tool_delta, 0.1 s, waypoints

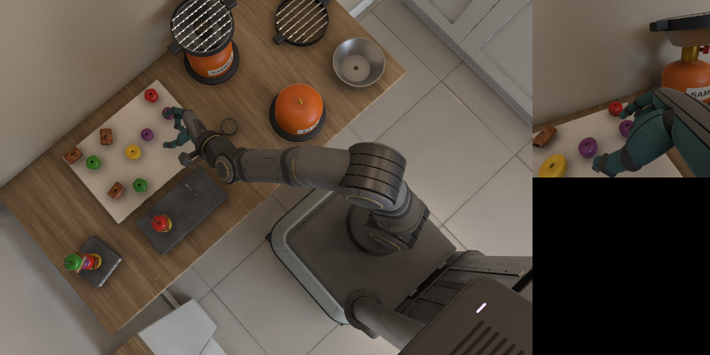R -219 1013 275, -80 60 -2, -2 0 100, 39, tips 13 4 105, 13 74 106, 5 36 62. Base. Camera 1084, 0 99 16, 100 0 0

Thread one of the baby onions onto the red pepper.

R496502506500500500501t500499500i500500500m500500500 B501499500
